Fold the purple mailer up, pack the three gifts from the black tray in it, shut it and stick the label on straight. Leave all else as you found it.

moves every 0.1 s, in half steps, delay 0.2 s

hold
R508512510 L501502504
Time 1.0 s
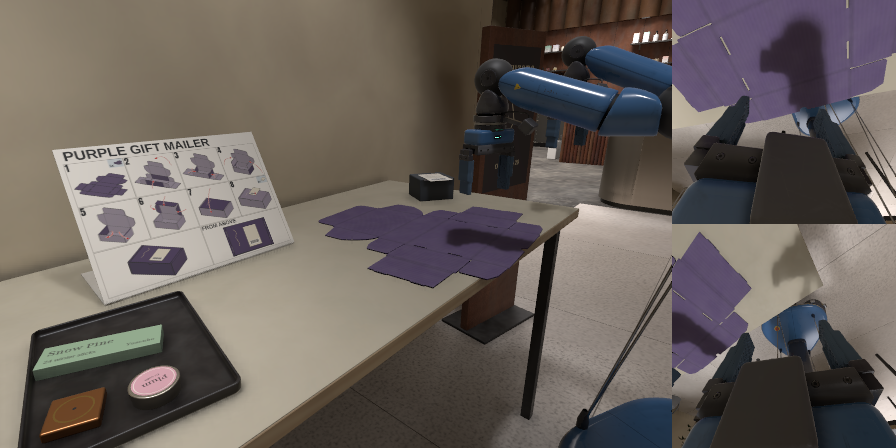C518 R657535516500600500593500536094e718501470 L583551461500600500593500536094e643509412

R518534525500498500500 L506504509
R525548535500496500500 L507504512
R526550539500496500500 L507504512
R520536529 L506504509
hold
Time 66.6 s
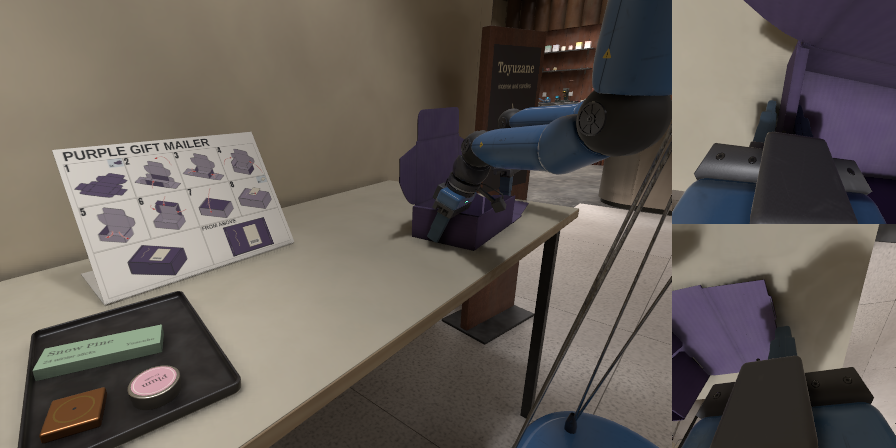C518 R631577542501600501567499574000e661505469 L559581470471592527567499574024e591508378

R472470468
R503502501
R535538535495500504500
R537568539488500509500
R522578524482500516500
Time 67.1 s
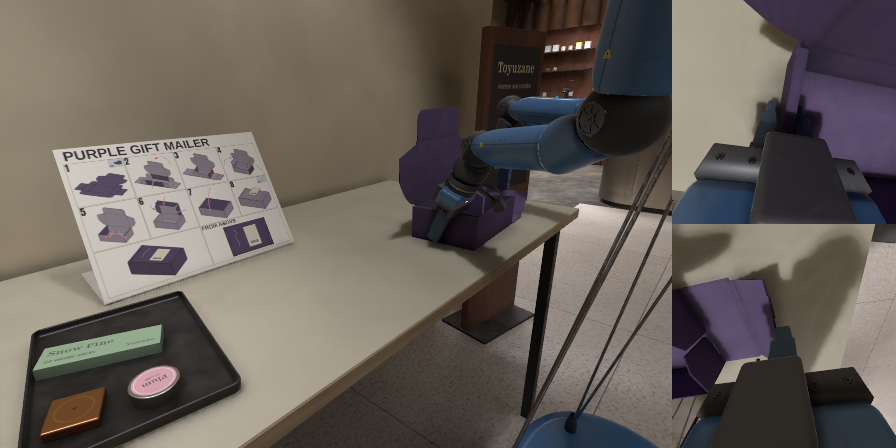C518 R629571540501600501567499574000e661506466 L559581470471592527567499574024e591508378

R501548502480500521500
R483504483478500521500
R475466475476500522500
R472450472476500522500
R463466461476500522500
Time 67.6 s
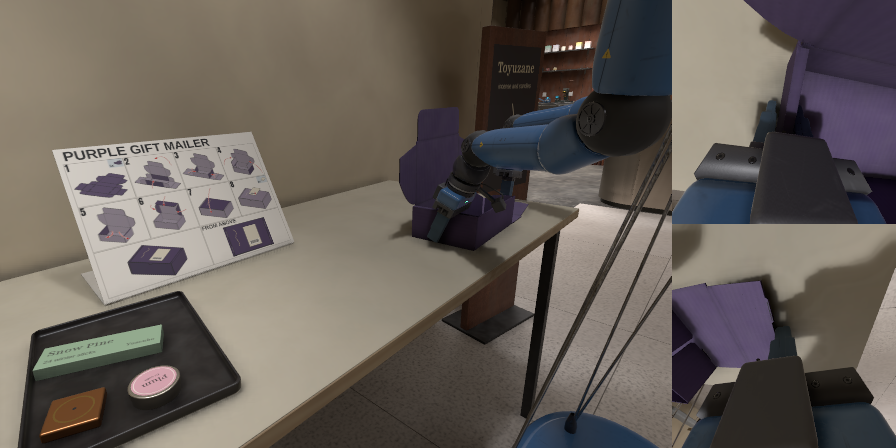C518 R631581542485597483566523572000e661503478 L559581470471592527567499574024e591508378

R455492451476500522500
R453508452484500515500
R458508459492500507540
R466494464496500501540
R471480464496500501540
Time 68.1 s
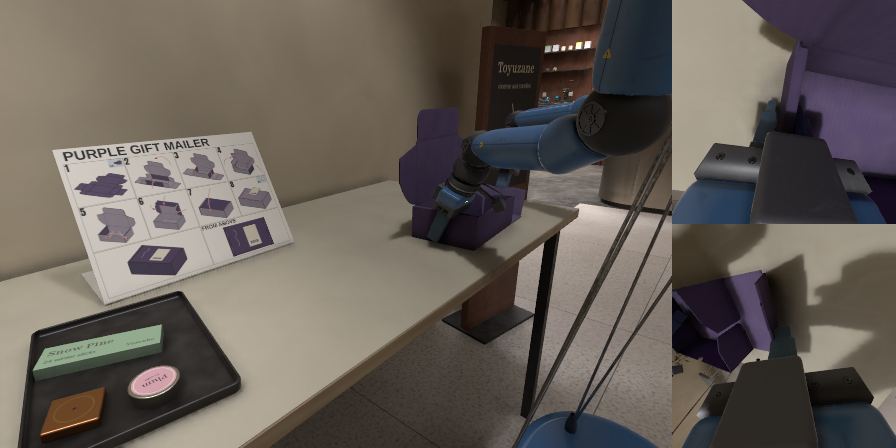C518 R622574532469589467560545566000e661502478 L559581470471592527567499574024e591508378

R473470470498500501540
R475468475498500501540 L496512501
R476480477498500501540
R479492478500500500540
R486500486500500500531
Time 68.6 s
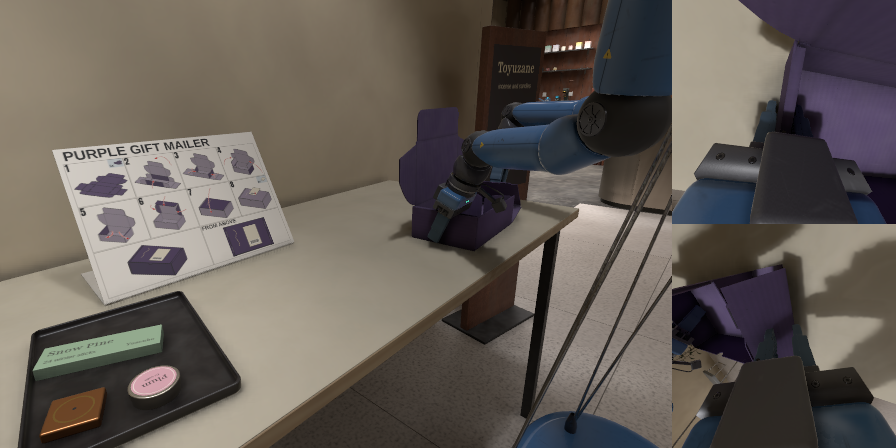C518 R615567524469589466560546565032e661505471 L559581470471592527567500574024e591508378

R494502496
hold
R498502501
R495502498
R479504485500498500500
R464506469500496500492
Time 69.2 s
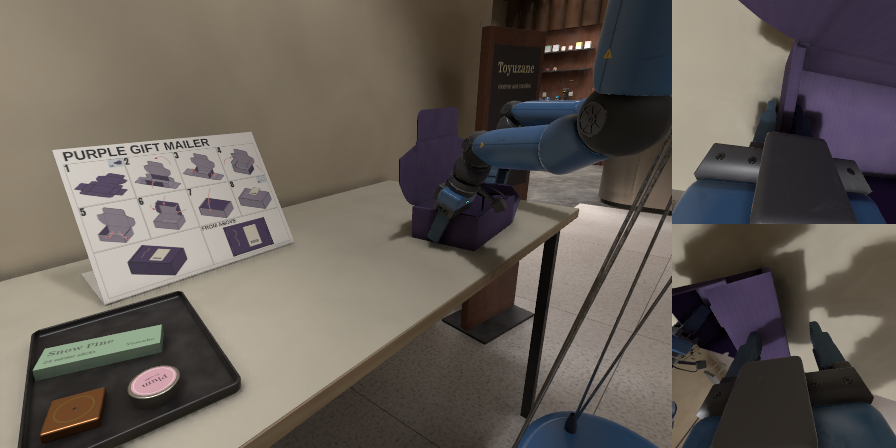C518 R613566522469588466560547565070e661505469 L559581470471592527567500574024e591508378

R460504464
R463502465502500499484
R461498466507500497500
R461498466515500494494
R470506478525502492500
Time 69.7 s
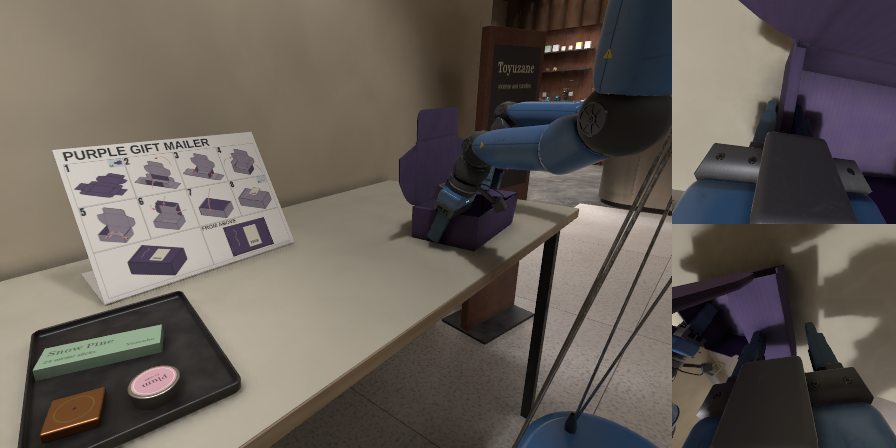C518 R605566514469589466559546566055e661506464 L559581470471592527567499574024e591508378

R483516490531502490500
R490524497527502487500
R494526502520502486500
R497516503512500491500
hold
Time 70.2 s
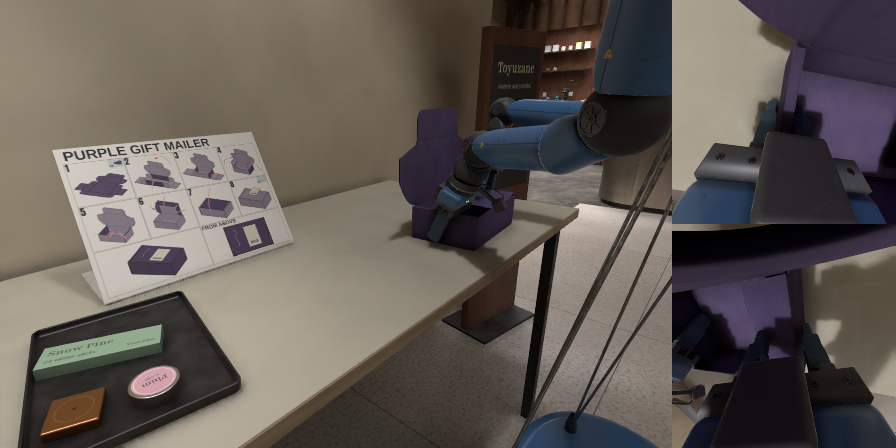C518 R599568508477596486563526574049e663508455 L559581470471592527567499574024e591508378

hold
R500514504507502497495
R500524506515502494500
R500528504519502493497
R500528506519504495488
